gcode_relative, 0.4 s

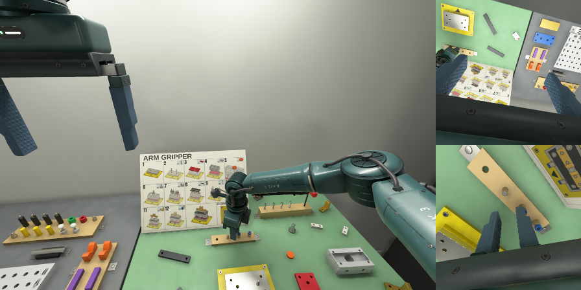R 514 -112 59, 0 0 -100, 87 -50 0, 23. L 325 137 511, 0 0 -100, 0 100 0, 110. Base. Head -6 26. Camera 121 -10 598, 89 -10 -44, -11 -99 0

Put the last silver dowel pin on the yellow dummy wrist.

T1 G91 G1 X3.7 Y4.3 Z-3.2
